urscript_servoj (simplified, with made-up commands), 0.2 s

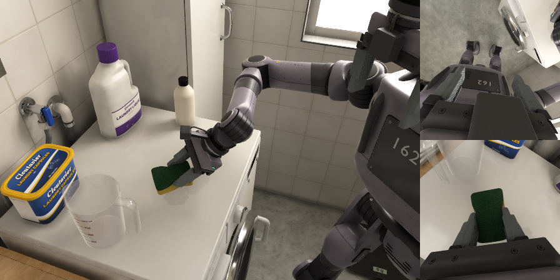R joints 63 62 -66 118 -144 86 51, 511 -351 950, 62 -30 -73, -10 -95 31, 46. L joints 156 -4 -102 65 -24 104 -110, 276 -46 1289, 0 0 -100, 0 -100 0, 94. Torso joints 362. Camera 701 241 1589, -33 -69 -65, -90 43 0
right: servoj([1.0949, 1.0792, -1.1487, 2.0572, -2.5079, 1.5088, 0.8955])
right: rq_move(130)
left: servoj([2.7171, -0.0714, -1.7880, 1.1366, -0.4129, 1.8157, -1.9130])
left: rq_move(0)
set_torso([0.362])

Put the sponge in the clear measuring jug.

right: servoj([1.2350, 1.0783, -1.1588, 2.0257, -2.3678, 1.5402, 0.4393])
right: rq_move(133)
